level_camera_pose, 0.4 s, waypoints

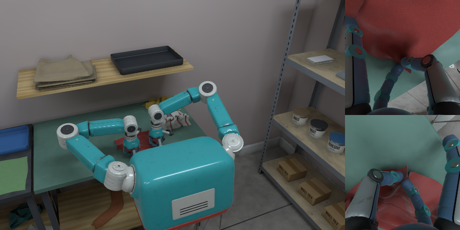R -83 1032 1260, 0 100 -1, -93 0 -37, 0, tips 0 -8 120, 75 0 122, 0 5 119, -75 0 122. L -213 1040 1192, -4 99 11, 93 0 37, 0, tips 0 6 120, 81 0 120, 0 -7 119, -76 0 122. Base. Camera 1858, 0 55 83, 100 0 0
R479758565500600499407500463000t500500500i500500500m500500500r500500500 L447760548496599511593500537000t500500500i500500500m500500500r500500500 B500500500

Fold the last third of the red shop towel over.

R477752571500600499407499463000t500510494m500485490r499500500 L443753553497600505593501537000t500490494i504500497m500516490
